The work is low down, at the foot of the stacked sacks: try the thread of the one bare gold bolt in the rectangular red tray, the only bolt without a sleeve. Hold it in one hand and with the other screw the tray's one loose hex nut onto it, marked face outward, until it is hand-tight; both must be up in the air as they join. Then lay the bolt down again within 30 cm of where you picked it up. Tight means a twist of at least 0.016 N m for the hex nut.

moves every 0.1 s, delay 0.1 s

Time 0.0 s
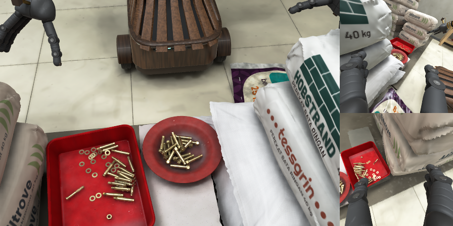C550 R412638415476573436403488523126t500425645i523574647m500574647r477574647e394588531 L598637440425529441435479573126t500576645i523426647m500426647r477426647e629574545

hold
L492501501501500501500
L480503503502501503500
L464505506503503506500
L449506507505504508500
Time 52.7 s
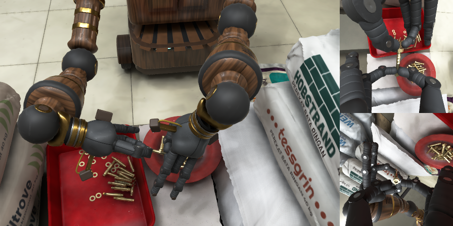C550 R488655353588547505459572555016t500482629i523599633m500516630r477600631e436662429 L497661353452587509501490600000t500511628i523412641m500494629r477412641e542628431

R500499500456476497500i500504496
R500500500455476497500i500502498r500503497
R500500499455477497500
R500500499456477497500
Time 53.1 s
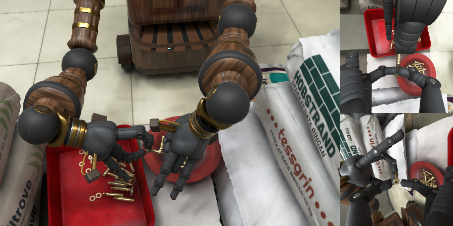C550 R488655353588547505455588483016t500482629i523602629m500516630r477600631e436662429 L497661353452587509501490600000t500511628i523412641m500494629r477412641e542628431

R500499500456477498500
R500499500456476497500
R500499500461479497500
R501499500477488499500
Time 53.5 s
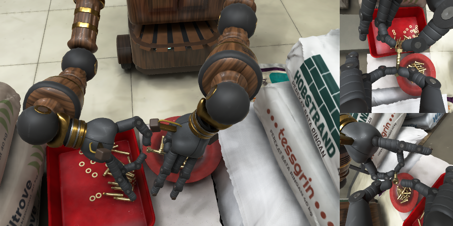C550 R488655353588547506474557422016t500482629i523602629m500516630r477601631e436661429 L497661353452587509501490600000t500511628i523412641m500494629r477412641e542628431

hold
hold
R500500500501501500500t500502500m500499500r500502498
Rt500505500m500495500
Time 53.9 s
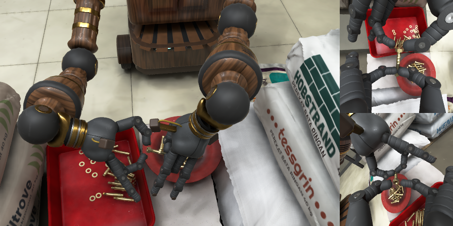C550 R488655353588547505477552418016t500483629i523602629m500516630r477600631e436661429 L497661353452587509501490600000t500511628i523412641m500494629r477412641e542628431

R499500500502501500500
R499499500504502500500t500504500m500495500 Lm500518487
R500499500508504500500t500500499m500499499
R500499500515508501500t500501499i500497503m500497498r500501499
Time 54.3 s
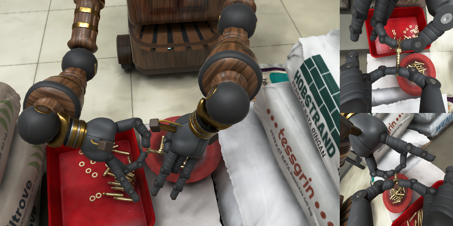C550 R488655353588547505474558423007t500487629i523602629m500512630r477600632e436661429 L497661353452587509501490600000t500511628i523412641m500494629r477412641e542628431

R500500500528515502500t500503497i500494505m500494496r500497502
R500500501539521502500r500494505
R500500501544523503500t500505498i500494505m500493497r500494505
R500500501545524503500i500494505r500496503
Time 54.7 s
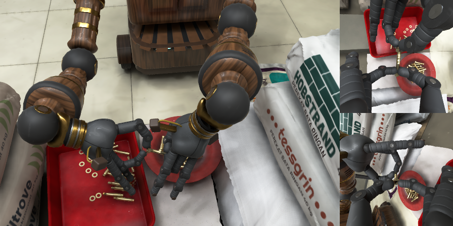C550 R488655353588547505456585472007t500486628i523597634m500511630r477593637e436661429 L497661353452587509501490600000t500511628i523412641m500494629r477412641e542628431

R500499501545524503500i500493505r500496502
R500500501545524503500t500505497i500493505r500497502
R501499501545524503500m500492496r500497502
R501499501545524503500i500496503r500495503
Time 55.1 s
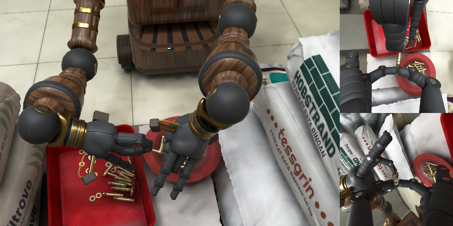C550 R488655353588547505456577546007t500487629i523589640m500511630r477589640e436662429 L497661353452587509501490600000t500511628i523412641m500494629r477412641e542628431

R501499501545524503500r500496502
R501499501545524503500i500499500r500498501
R501499501545524503500i500501499r500498501
R501499500545524503500r500496502
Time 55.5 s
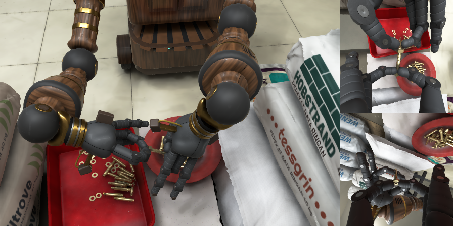C550 R488655354588547505481525595007t500487629i523585642m500511630r477585642e436662429 L497661353452587509501490600000t500511628i523412641m500494629r477412641e542628431

R501499500545524502500
R501499500545524502500
R501499500545524503500r500497501
R501499500534518503500
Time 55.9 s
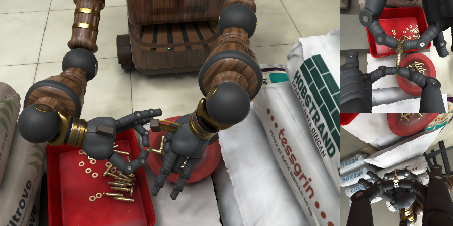C550 R488655354588547505517459590007t500487629i523584643m500511630r477581644e436662429 L497661353452587509501490600000t500511628i523412641m500494629r477412641e542628431

R500499500515508501500
Rr500498501
R500500500500500500500
hold
